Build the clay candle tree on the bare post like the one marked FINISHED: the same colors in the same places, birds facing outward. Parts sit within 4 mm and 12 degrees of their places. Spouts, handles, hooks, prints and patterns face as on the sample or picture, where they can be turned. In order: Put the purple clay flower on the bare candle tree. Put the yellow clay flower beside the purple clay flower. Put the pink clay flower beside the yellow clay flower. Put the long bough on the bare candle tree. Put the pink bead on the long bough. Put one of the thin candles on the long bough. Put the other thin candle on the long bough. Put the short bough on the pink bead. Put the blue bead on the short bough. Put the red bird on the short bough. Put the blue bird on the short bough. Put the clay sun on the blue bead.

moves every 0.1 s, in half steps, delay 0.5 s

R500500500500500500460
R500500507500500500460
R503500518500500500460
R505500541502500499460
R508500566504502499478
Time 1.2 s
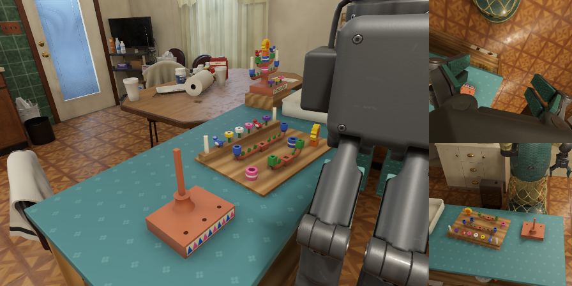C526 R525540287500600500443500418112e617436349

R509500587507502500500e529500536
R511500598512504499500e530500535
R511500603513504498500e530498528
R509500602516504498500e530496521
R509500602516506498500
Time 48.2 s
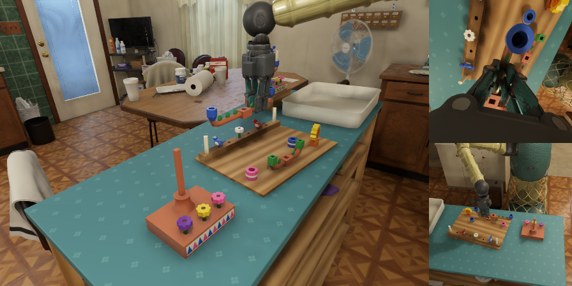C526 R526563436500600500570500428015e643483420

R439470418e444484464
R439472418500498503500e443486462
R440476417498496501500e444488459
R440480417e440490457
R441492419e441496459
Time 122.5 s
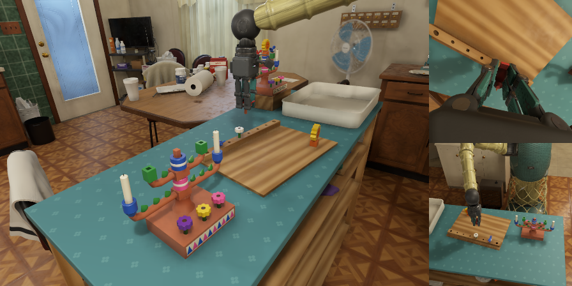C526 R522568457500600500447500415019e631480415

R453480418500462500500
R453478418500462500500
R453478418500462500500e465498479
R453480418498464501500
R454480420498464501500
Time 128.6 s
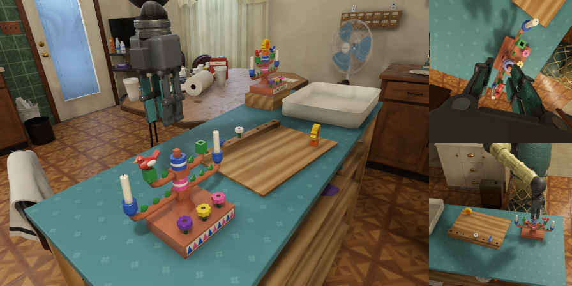C526 R473546380500600500584500446035e592480388

R522516561500464500500e525522534
R523516560500464500500e522522531
R524516561503462500500e521522532
R523516560503462500500
R522516561500464500500
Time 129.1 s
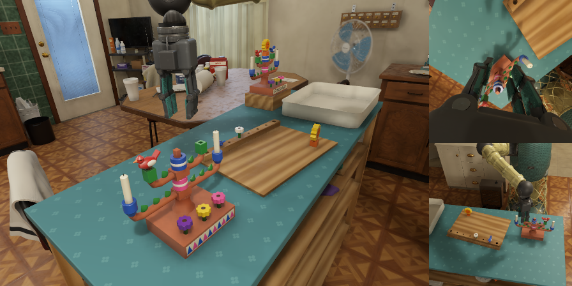C526 R480551399500600500598500482038e600486400

R522518561500464500500
R522520561500464500500
R523520560500464500500
R523522560500464500500e519528526
R521526556502462499500e520532525
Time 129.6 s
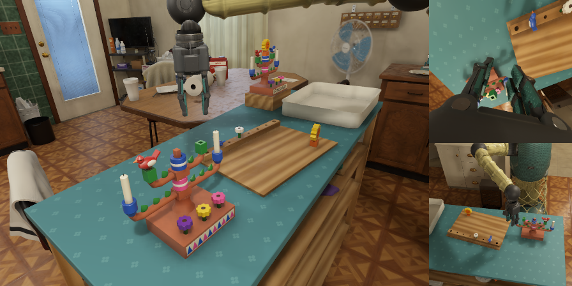C526 R486555414500600500599500513038e606491407

R521532556502464499500
R522540561500466500500
R524550564501470502500
R523566560501480502500
R518574549e511540522
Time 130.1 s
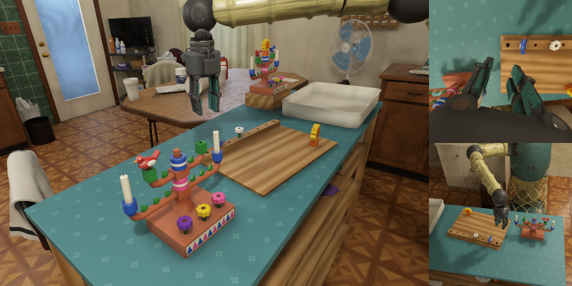C526 R492561430500600499589500546038e611497414

R512570531e503538518
R505556514e498528511
R501538502e499518506
R499522498
R500512497
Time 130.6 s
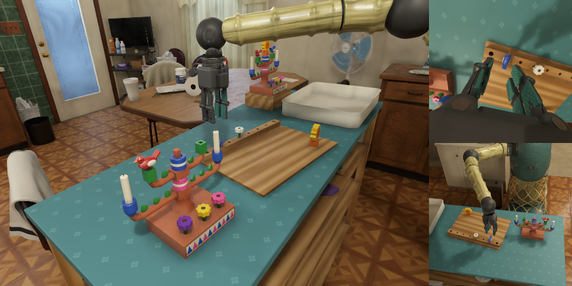C526 R498575446500600500574501567038e615506420

hold
hold
hold
R502512499
R503528498500498500500
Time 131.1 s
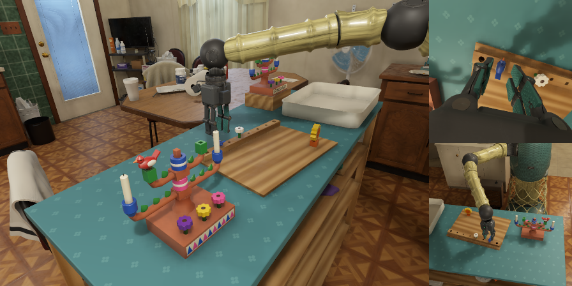C526 R499586449500600500574500567038e616513423

R503542498
R500544500
R500534500
R499520498
R500508497
hold
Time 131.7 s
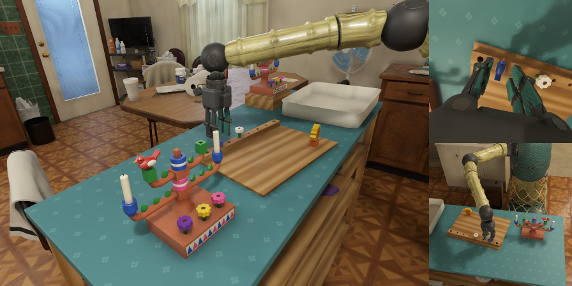C526 R500591449500600500574500567038e616515424

hold
R500500500500500500478
hold
hold
R499498498
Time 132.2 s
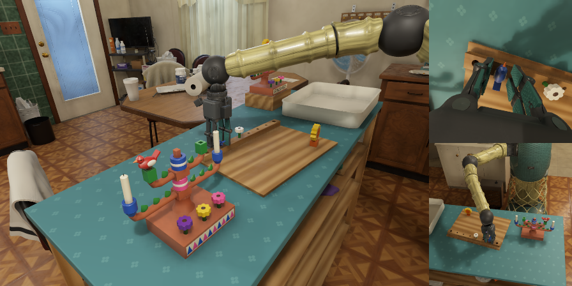C526 R500598449500600500574500567038e615517424

R499498498502500499495
hold
R500498497500500500500
hold
hold
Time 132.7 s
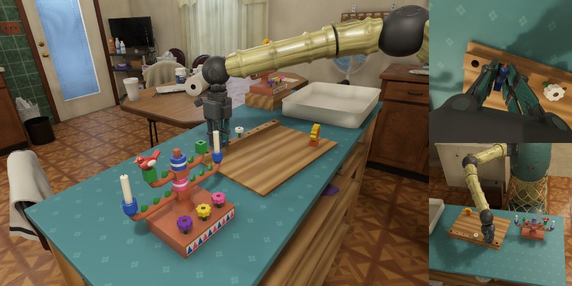C526 R500598449499600500574501567019e615517424

R500490500
R500482500e504500502
R502474499
R502470499
R500454497
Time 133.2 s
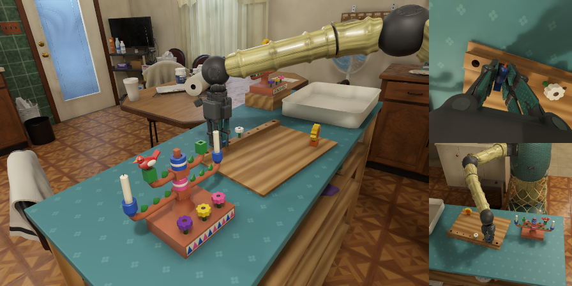C526 R500598449500600500574500567019e615516424

R498436494
R496416481
R495406466e503460488
R493412456500510500500
R492430451499522498500
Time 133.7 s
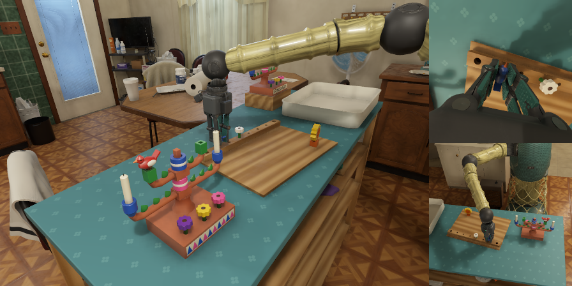C526 R500592449500600500574500567019e616514424

R493448453499530498500
R492462459500534500500
R495470462500538500500
R495472462499538498500e497482490
R494474460499538498500
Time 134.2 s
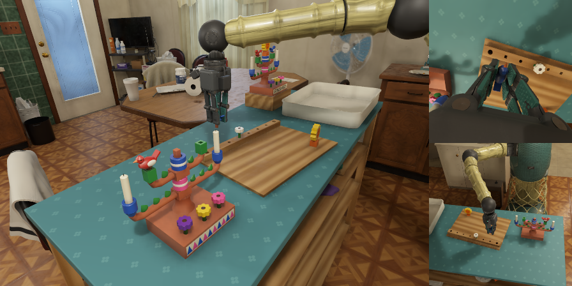C526 R499570442499600500577500563019e617503420

R492474459500538500500
R493474456500538500500
R494476455500538500500
R493478456498538501500
R493480456498536501500
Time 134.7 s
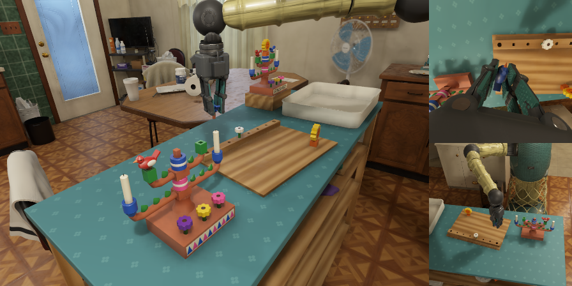C526 R497561432500600500593500538019e616497417

R493482456500536500500e494480485
R493482456500538500500e493480483
R494484455499538498500e492478481
R493484453499538498500e490478480
R492484454500538500500e492476479
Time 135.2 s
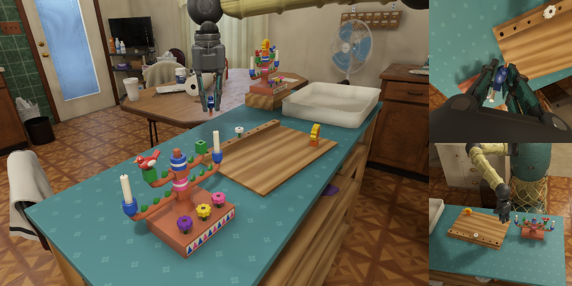C526 R495555419500600500600500499019e615488412

R492486454500538500500e492476479
R493488453500538500500e492476479
R494490450500536500500e491476477
R492494441500534500500e488478474
R489502434500528500500e483480473
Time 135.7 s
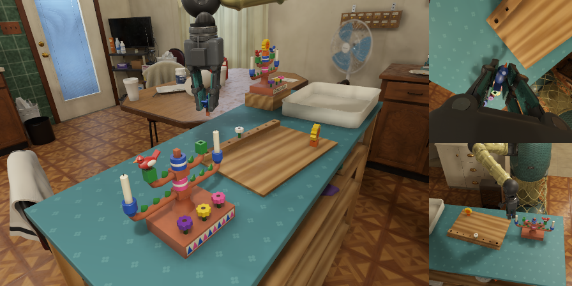C526 R493550407500600500594500465019e613482406

R489518441500516500500e483490480
R492532459e487502492
R496534478
R500524493
R500510497
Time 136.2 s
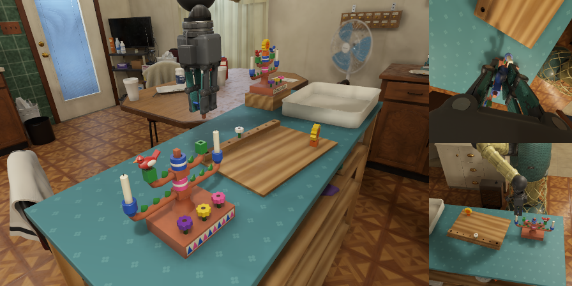C526 R491548395500600500578500438019e611477401

hold
R500500500
hold
hold
hold
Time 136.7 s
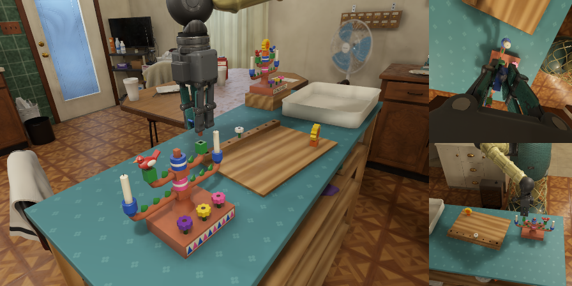C526 R490555386500600500574500432019e607477399

hold
R500504500
R500506500500498500500
R500508500
R500508500500498500500
R500508500
R499510498
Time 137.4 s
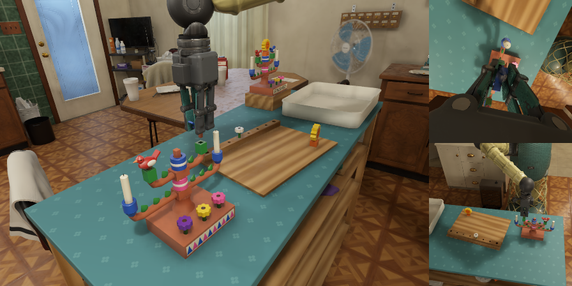C526 R490555386500600500574500432019e607477399

R499510498
R500510500
R500510500
R502512499
R500512500
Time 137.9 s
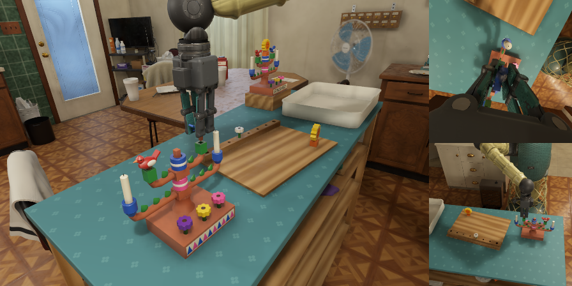C526 R490557386500600500575500433019e607478399

R500510500
R500510500
R500508500
hold
hold
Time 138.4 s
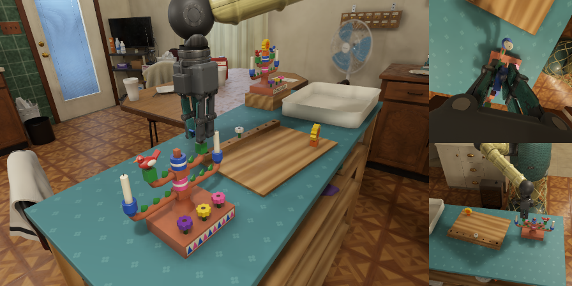C526 R490560386500600500575500433019e607478400

hold
R502498499500500500516
hold
hold
R499500498
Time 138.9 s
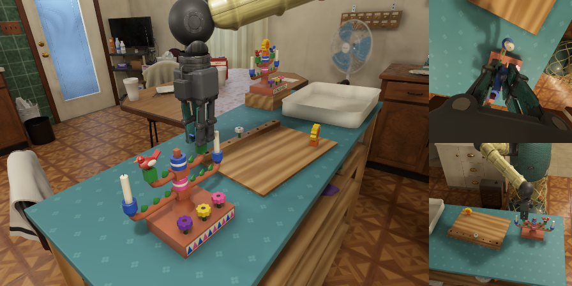C526 R489563386500600500575500433019e606479400

R499494498
R500484500
R504466502e508494501
R510446507e518486502
R528436522e536478509
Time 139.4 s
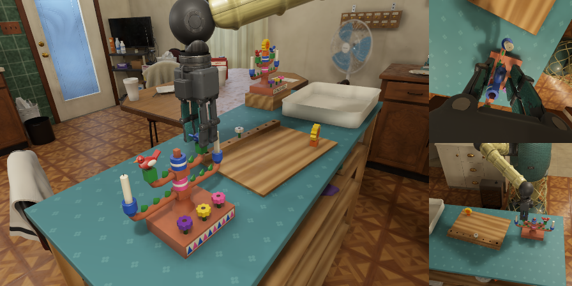C526 R490562386500600500575500433035e606479400

R554440540e560476521
R573456553500498500500e576482534
R583474561e584488538
R584486562499496498500e586496541
R584494562e586502541
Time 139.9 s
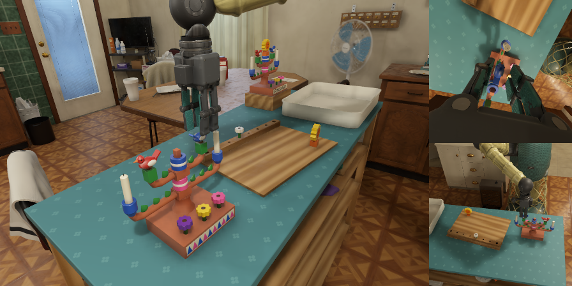C526 R491554387500600500575500433035e608477400

R586500564500496500500e585506540
R587502566502496499500e586510537
R586502564500496497500e583514534
R584504562500496497500e584518531
R584504562500496500500
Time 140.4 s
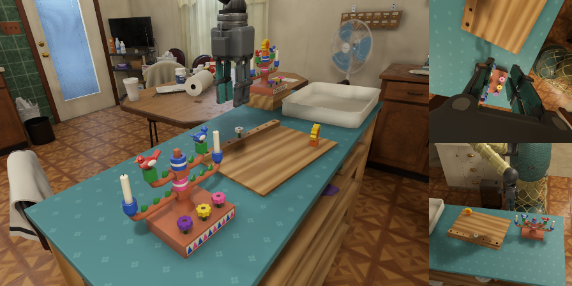C526 R511545402500600500576500435035e629473408

R586504564500496500500
R586504564
R584508562500496497500e581530523
R584514562e579538524
R583518564500496500500e578540520
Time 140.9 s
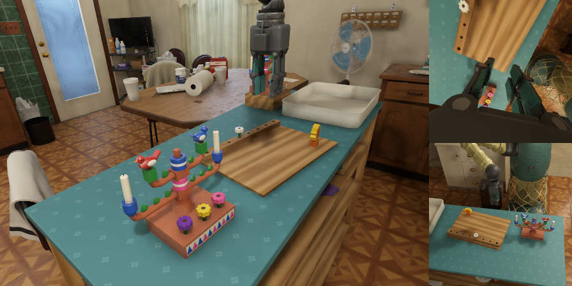C526 R537546421499600500579500438035e657477420

R582526562500496500500e576540517
R578536557502496499500e571544516
R573546553e565548515
R568560550500498497500
R556574541
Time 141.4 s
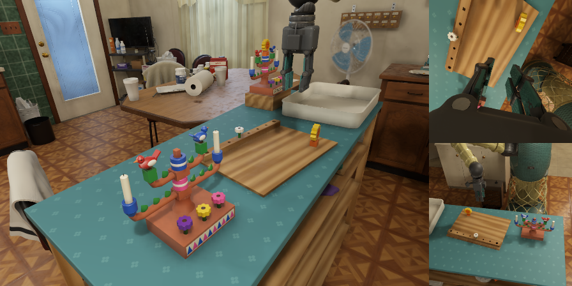C526 R560550439499600500581500441035e680486426

R539582531
R524580520
R513568508e511532509
R503548500
R502532499
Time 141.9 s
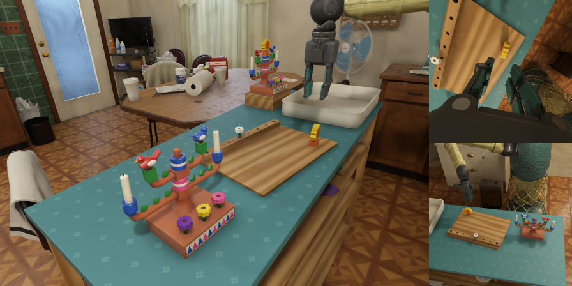C526 R578562452500600500582500443035e695496429

R499514498501500502500
R499504498
hold
hold
hold
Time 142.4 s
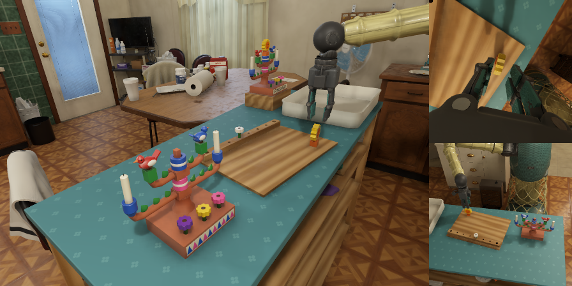C526 R583580456501600500582499443035e699505431

hold
hold
R498498497
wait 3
R499512498
R498526497500498500500
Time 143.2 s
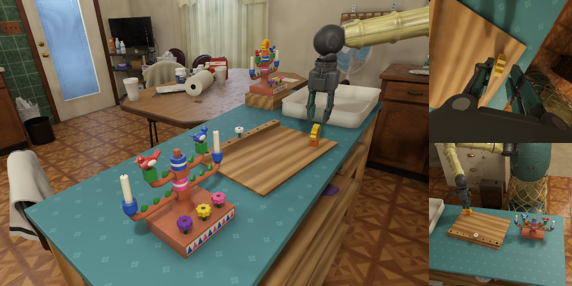C526 R583581455500600500582500443035e699506431

R496542498500496500500
R497552500500496500500
R499552498
R499544498e495516506
R499530498e499516506
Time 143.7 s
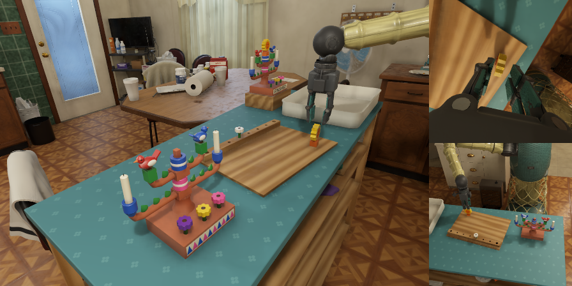C526 R583583455500600500582500443035e699506432

R499518498
hold
hold
R502498499500500500478
hold
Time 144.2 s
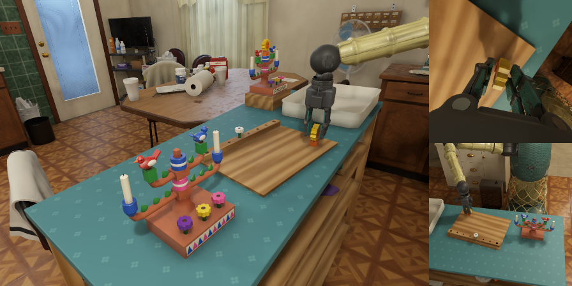C526 R582596455500600500583500445035e697510433

hold
R499498498
hold
R499498498500500500494
hold
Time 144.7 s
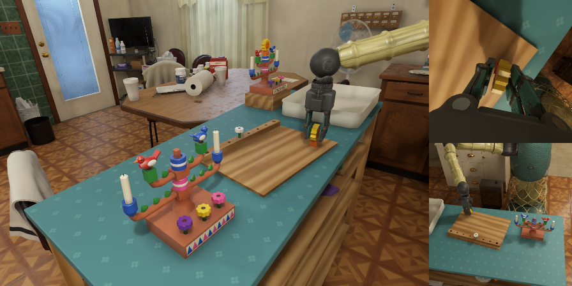C526 R582597455500600500583500445025e697510433

hold
R499486498
R498472497
R490450490
R479432481
R461424466e473464493
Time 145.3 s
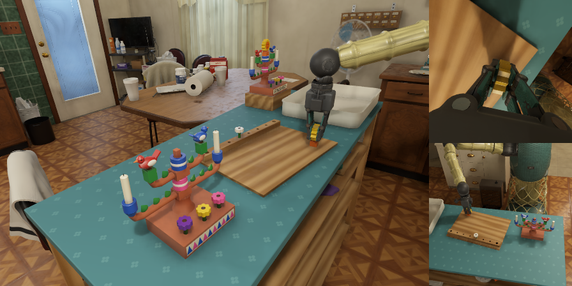C526 R582597455500600499583500445018e697510433

R444424454e453458492
R433434445500502500500e440450489
R425442441500504500500e432450488
R423448437500504500500e426454487
R422454436500504500500e427456484
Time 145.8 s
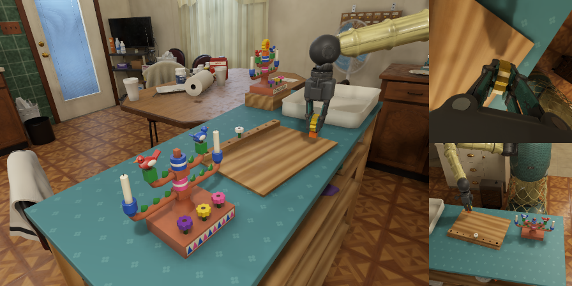C526 R578583452500600500583500445018e694504432

R420458434498504501500e424458481
R420460434498504501500e423460479
R419458435500504500500e424462476
R420460434500504500500e421464473
R420460434501504502500e423468472
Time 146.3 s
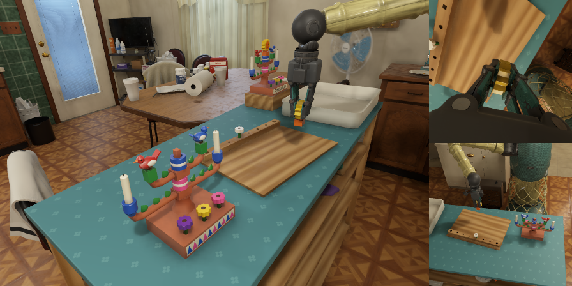C526 R560569438501600500582499443018e680493429

R422460436501504502500
R420460437498504501500
R419460435498504501500
R419460435501504502500e422478460
R420460434501504502500e424482459
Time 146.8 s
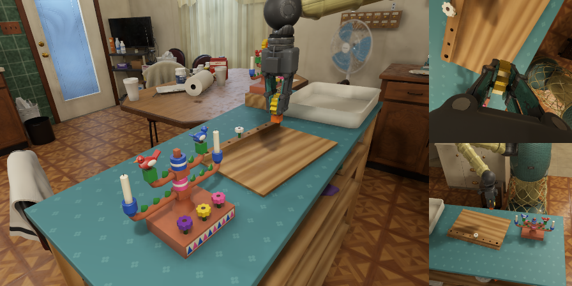C526 R536558419501600500579499439018e655481421

R420462434500504500500e424484456
R420460434500504500500e423484452
R419464435500504500500e424488449
R418468434501504502500e423492447
R418478434501504502500
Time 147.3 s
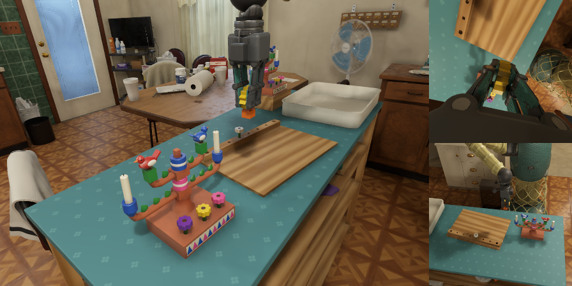C526 R517548404500600500577500437018e637474413

R418488434
R423510437498502501500
R433532445e434524464
R455548466e456526483
R478552484501500502500e476522498
